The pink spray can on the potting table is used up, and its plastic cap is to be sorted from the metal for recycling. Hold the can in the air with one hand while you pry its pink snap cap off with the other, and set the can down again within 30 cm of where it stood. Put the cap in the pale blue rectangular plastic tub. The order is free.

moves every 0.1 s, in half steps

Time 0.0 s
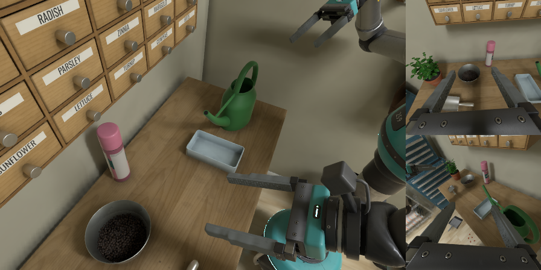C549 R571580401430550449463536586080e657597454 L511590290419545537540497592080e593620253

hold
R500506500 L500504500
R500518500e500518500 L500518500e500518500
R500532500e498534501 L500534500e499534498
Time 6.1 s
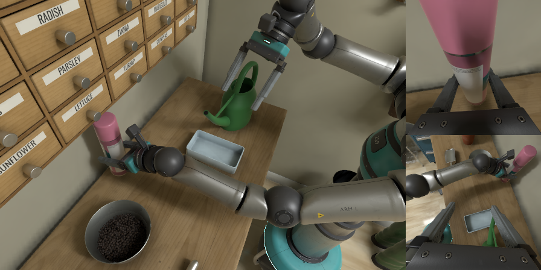C549 R527596359461583460429500570080e590587419 L443647355424547544550500586056e552625307

L546446502500516500500
L574464505500524500500e523542447
L596476507500532500500
L607488507500536500500
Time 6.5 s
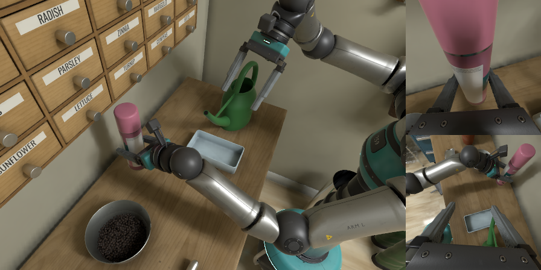C549 R527596359461583460429500570080e590588418 L460640356434547558566500575056e556633295

L611492506500536500500
L612496508500536500500
L614498507500538500500
L614500507502538499500
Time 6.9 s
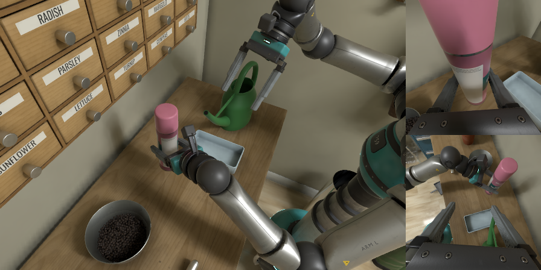C549 R527596359461583460429500570080e590588418 L484639357451547573583500555056e564638281

L613500505502538499500e535514455
L613498505500538500500e535512462
L612500503500536500500
L599500502500532500500
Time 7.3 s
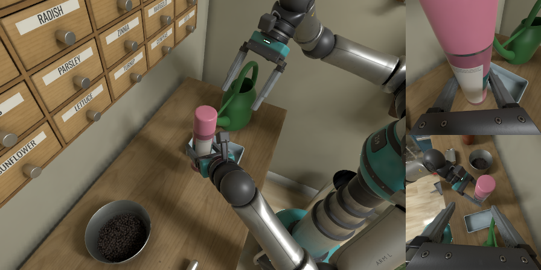C549 R527596359461583460429500570080e590587419 L508639358472547584595500532056e571641271

L586500502500528500500
L563498502500522500500
L537498501502514499500
L517500500
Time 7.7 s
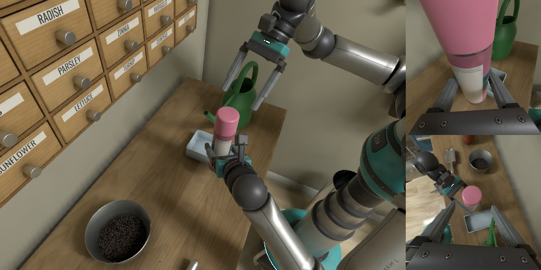C549 R527596359461583460429500570080e590587419 L520639359484547587598500518056e575641267

L506500500500502500500
L500498500
hold
hold
hold
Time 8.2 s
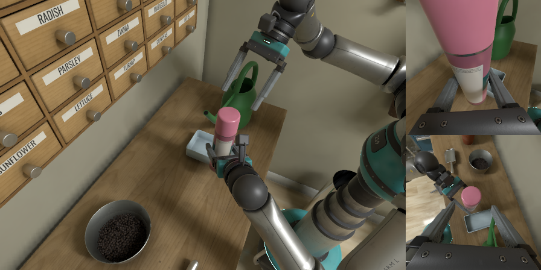C549 R527596359461583460429500570080e590587419 L520639359484547587598500518056e575641267

R497510491
R491524482
R484540474
R478548470
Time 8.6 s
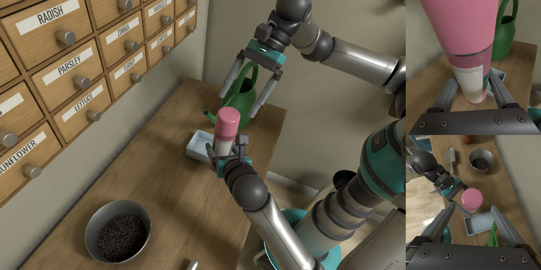C549 R525601356461583460429500570080e589590417 L520639359484547587598500518056e575641267

R477550472
R481542477
R488530485
R493518492500500500460
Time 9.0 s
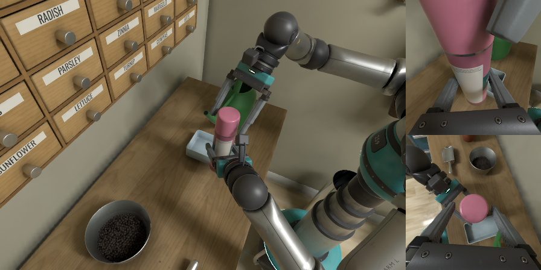C549 R521610351461583460429500570080e587594414 L520639359484547587598500518056e575641267

R496510495500500500460
R497504497500500500460
R500500500500500500460
R500500500501500502460
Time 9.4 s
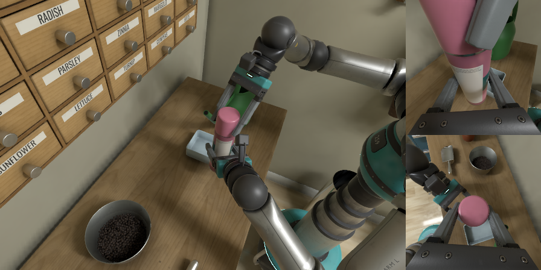C549 R520612350461583460429500570056e587595413 L520639359484547587598500518056e575641267

R500500500501500502490
R500500500500500500490 L502500499499500498500
R500500500500500500490
hold
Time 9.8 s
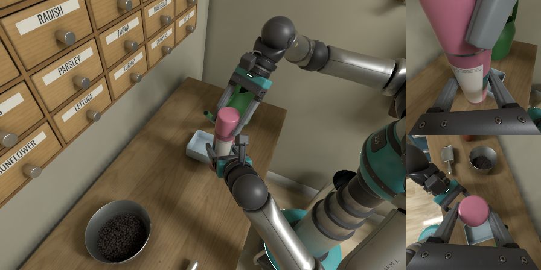C549 R520612350461583460429500570056e587595413 L520639359484547587598500518056e575641267

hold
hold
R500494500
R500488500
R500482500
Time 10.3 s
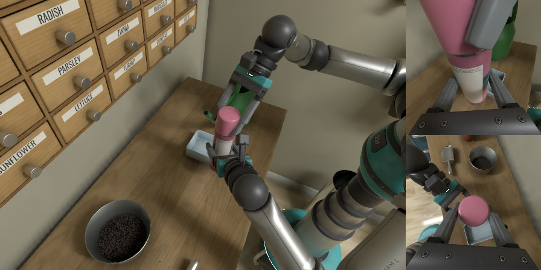C549 R520611350461583461429500570056e587594413 L520638359484547587598500518056e575641267

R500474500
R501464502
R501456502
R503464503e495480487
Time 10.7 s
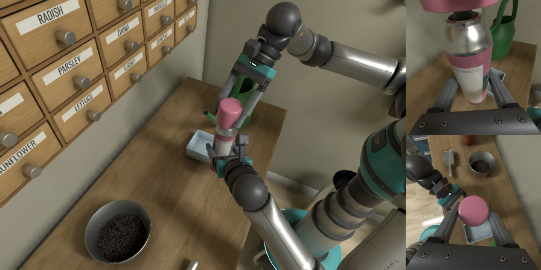C549 R520604350461583460429500570057e587590412 L520639359484547587598500518056e575641267

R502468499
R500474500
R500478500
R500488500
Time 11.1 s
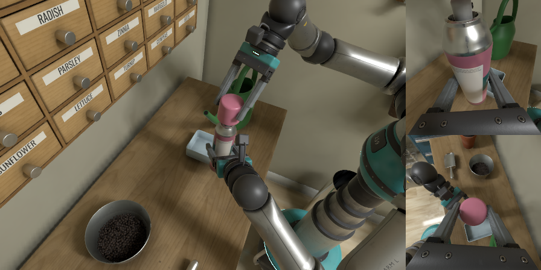C549 R520598350461583460429500570057e586587410 L520639359484547587598500518056e575641267

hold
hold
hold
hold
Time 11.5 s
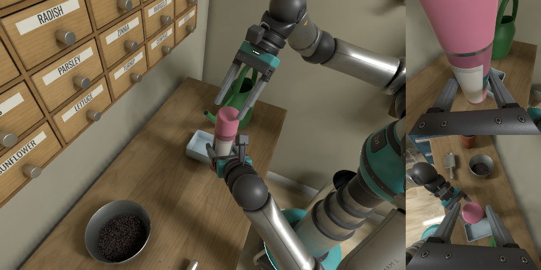C549 R520598350461583460429500570052e586586409 L520639359484547587598500518056e575641267

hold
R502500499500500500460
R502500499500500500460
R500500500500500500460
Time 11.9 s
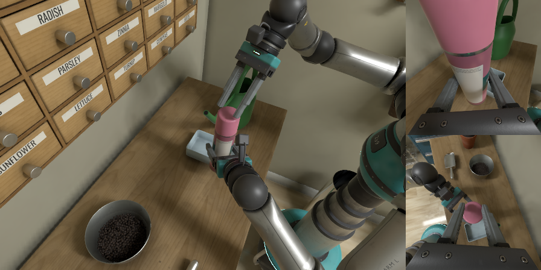C549 R520598350461583460429500570033e586586409 L520639359484547587598500518056e575641267

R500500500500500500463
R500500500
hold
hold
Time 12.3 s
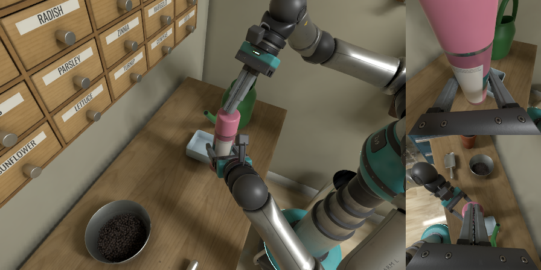C549 R520598350461583460429500570000e586586409 L520639359484547587598500518056e575641267

R500500500500500500540
R500500500500500500540
R500500500500500500540
R500500500500500500540
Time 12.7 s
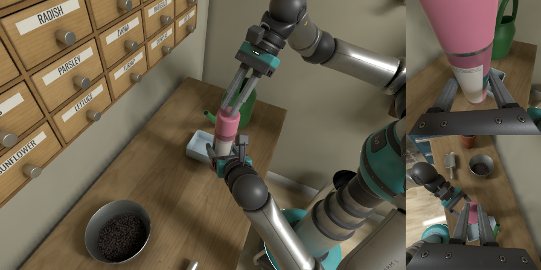C549 R520598350461583460429500570021e586586409 L520639359484547587598500518056e575641267

R500500500500500500540
R500500500500500500540
R500500500500500500540
R500500500500500500537
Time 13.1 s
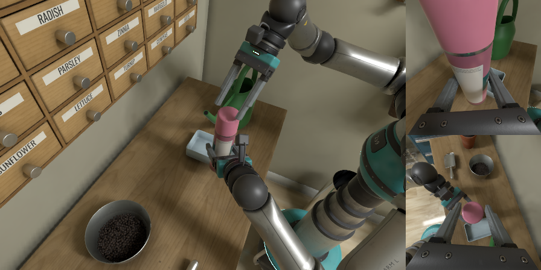C549 R520598350461583460429500570057e586586409 L520639359484547587598500518056e575641267

hold
hold
hold
hold
R500502500
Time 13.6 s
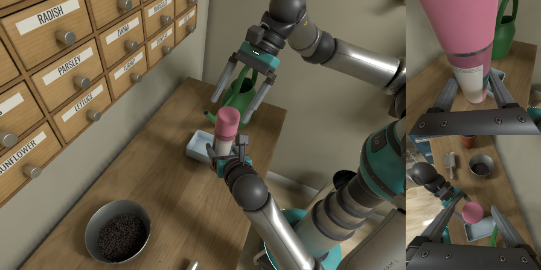C549 R520598350461583460429500570080e586586409 L520639359484547587598500518056e575641267

R500518500
R500536500
R501550502
R501554502
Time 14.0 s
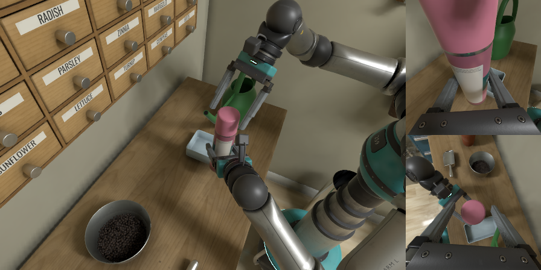C549 R520605350461583460429500570080e587591411 L520639359484547587598500518056e575641267

R500542500
R500526500500500500460
R500512500500500500460
R500506500500500500460
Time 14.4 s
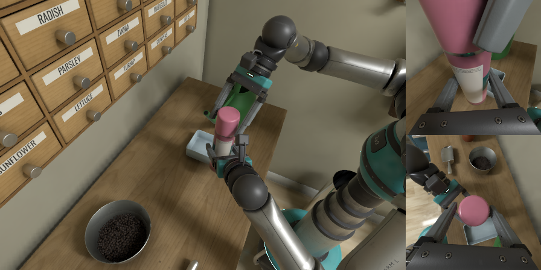C549 R520612350461583460429500570067e587595413 L520639359484547587598500518056e575641267

R500502500500500500460
R500500500500500500460
R500500500500500500490
R500500500500500500490
R502500499500500500490
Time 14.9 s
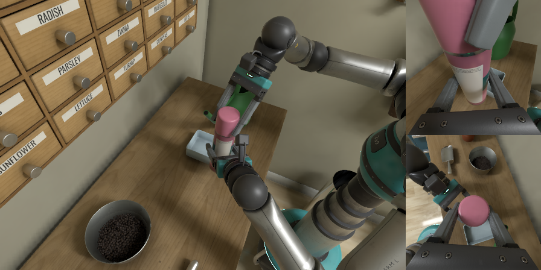C549 R520612350461583460429500570056e587595413 L520639359484547587598500518056e575641267

hold
L500498500
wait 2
R500494500
R500490500
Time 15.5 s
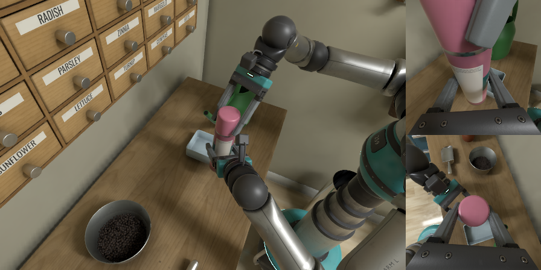C549 R520611350461583460429500570056e587595413 L520639359484547587598500518056e575641267

R500482500
R500478500
R502472499
R500470500
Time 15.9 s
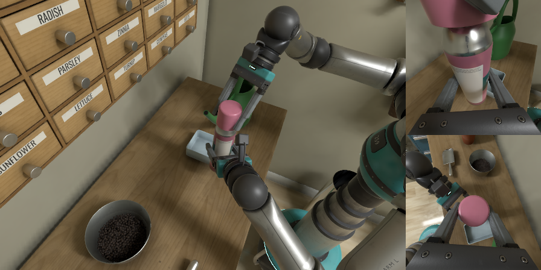C549 R520606350461583460429500570056e587592412 L520639359484547587598500518056e575641267

R500468500
R500466500
R502470499
R500474500
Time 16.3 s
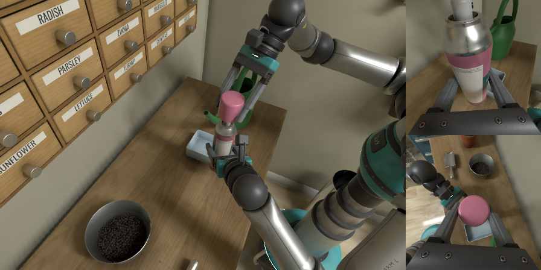C549 R520599350461583460429500570056e586587410 L520639359484547587598500518056e575641267

R500486500
hold
hold
hold
R517508505500502500500 L491500486500498500500
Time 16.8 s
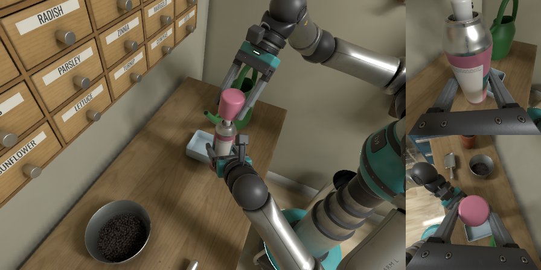C549 R520598350461583460429500570056e586586410 L520639359484547587598500518056e575641267

R532522512500504500500 L479500472500496500500
R539548520500510500500 L466500455500494500500
R539576526500516500500 L454504440500492500500
R532594529499518498500e525572544 L445510426500488500500
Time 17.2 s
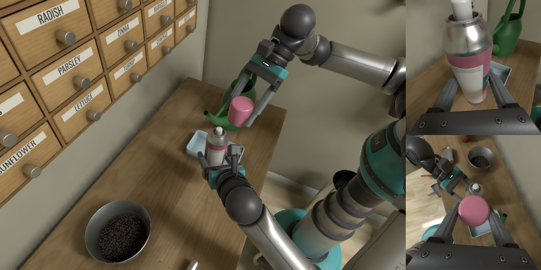C549 R528608354457583464434499575056e590595419 L513640349481547586598500522056e576639263

R524602530499518498500e529576538 L439518422500488500500
R512604532500518500500 L439530422500488500500
R505606537500520500500 L445540426500488500500e506504498
R499604537502520499500 L456552439498490501500
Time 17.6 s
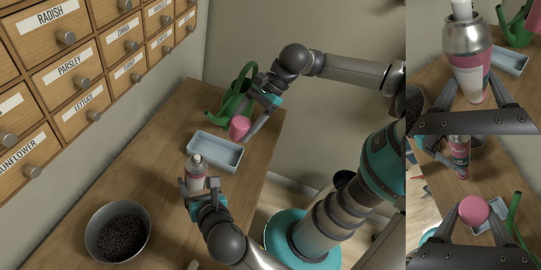C549 R531631361453583470446500584056e597611427 L500646332473547584595500531056e578638261

R494602536502518499500 L467560457498494501500
R490592536500516500500 L480552475500496500500
R488580532500514500500 L492540490
R490558525500510500500 L497526497
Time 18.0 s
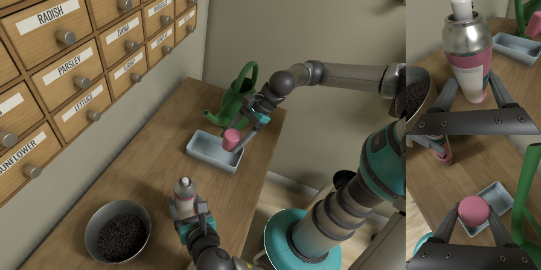C549 R529652368450583476457500590056e604621430 L496658326470547583594500534056e579641262

R493536515500506500500 L499514498
R496516508500504500500 L500506500
hold
hold
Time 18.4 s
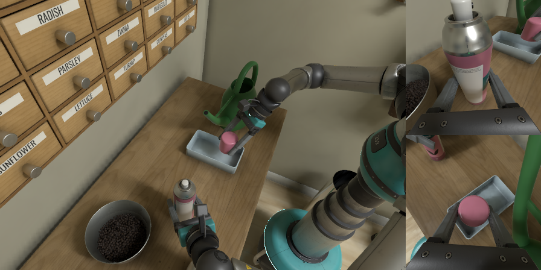C549 R528656371449583478460500592056e605624430 L495659326470547583594500534056e579641263

L500506500499500498524
hold
hold
hold
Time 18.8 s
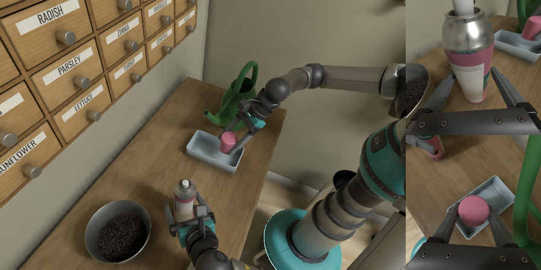C549 R528656371449583478460500592056e605624430 L495660326470547583594499534080e579641263

hold
hold
R500504500
R500516500 L505494490
R500530500 L509486478
